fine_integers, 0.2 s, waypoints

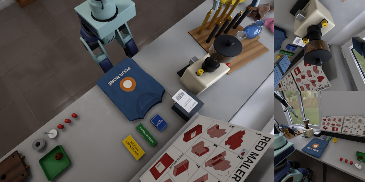R 541 293 375, 39 -32 -86, 64 77 0, 138. Base. Camera 651 -308 759, -29 22 -93, 68 73 -4
54053,29287,37525,8925,24729,-2432,13795,0,0,0

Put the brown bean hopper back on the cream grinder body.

done
